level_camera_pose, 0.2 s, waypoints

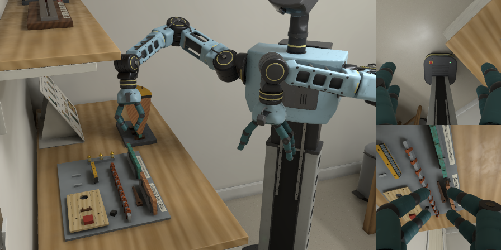R -207 605 1334, 3 97 -24, 100 -1 7, 22, tips 19 -19 131, 19 20 131, -19 20 131, -19 -20 131. L 207 511 978, 0 100 0, -90 0 44, 112, tips 19 66 131, 19 -66 131, -19 -66 131, -19 66 131. Base. Camera 822, 0 41 91, 100 1 0
R448651583503597476600499507022t500500500i500500500m500500500r500500500 L552628495500600500410500544112t500500500i500500500m500500500r500500500 B500500500

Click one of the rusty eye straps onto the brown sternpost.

R433674586511594467595500530022
